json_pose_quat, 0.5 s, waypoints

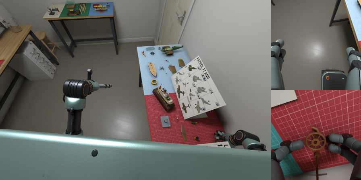R 233 -571 7, 0 0 -100, 100 -8 0, 47, tips 0 -33 130, 12 32 131, -12 32 131. L 460 259 318, 61 6 -79, -2 -100 -9, 126, tips 0 75 145, 12 -74 147, -12 -74 147. Base. Camera 119 4 863, 51 4 -86, 8 -100 0
{"right": {"position": [0.233, -0.571, 0.007], "rotation": [0.002, -0.735, -0.678, -0.001], "gripper": 0.047, "thumb": [0.000, -0.033, 0.130], "index": [0.012, 0.032, 0.131], "middle": [-0.012, 0.032, 0.131]}, "left": {"position": [0.460, 0.259, 0.318], "rotation": [0.038, -0.947, 0.023, -0.319], "gripper": 0.126, "thumb": [0.000, 0.075, 0.145], "index": [0.012, -0.074, 0.147], "middle": [-0.012, -0.074, 0.147]}, "base": [0.000, 0.000, 0.000]}

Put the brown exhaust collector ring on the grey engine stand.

{"right": {"position": [0.232, -0.571, -0.001]}, "left": {"rotation": [0.039, -0.946, 0.023, -0.320]}}
